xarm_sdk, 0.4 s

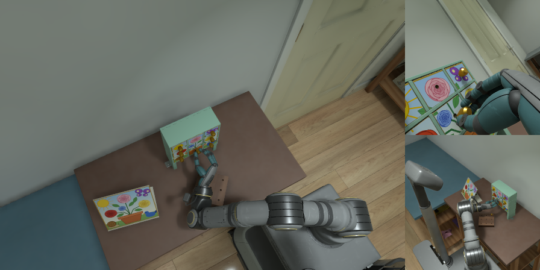R 456 289 154, 100 1 0, 1 -96 26, 8, tips 13 27 104, 20 48 105, 6 47 106. Base. Camera 144 461 1098, 35 -20 -91, -46 -89 2
arm.set_servo_cartesian([455.7, 289.1, 153.6, 89.6, -74.8, 91.0])
arm.set_gripper_position(87)
arm.move_thumb(12.9, 26.7, 104.5)
arm.move_index(19.8, 47.8, 105.3)
arm.move_middle(5.7, 47.5, 105.7)
base.move(0.0, 0.0, 0.0)

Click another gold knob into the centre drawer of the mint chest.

arm.set_servo_cartesian([462.7, 288.0, 154.8, 96.2, -74.4, 84.6])
arm.set_gripper_position(0)
arm.move_thumb(12.9, 35.8, 101.5)
arm.move_index(19.4, 45.5, 104.7)
arm.move_middle(5.4, 42.3, 103.4)
